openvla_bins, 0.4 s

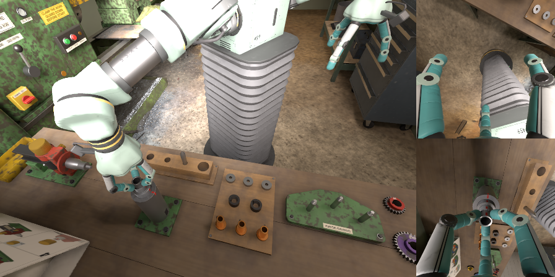R -178 105 485, 7 66 74, 61 -62 50, 21, tips 0 -18 146, 16 9 146, -16 10 146. L 392 -238 549, 8 66 75, -78 50 -36, 142, tips 0 82 147, 71 -41 147, -71 -41 147. Base. Camera 641, -8 -66 -75

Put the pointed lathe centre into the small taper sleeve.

128 111 115 128 128 128 68 128 121 128 135 132 128 123 131 128 128 128 128 128 128 128 255 128 128 128 128 128 128 128 128 128 128 128 128
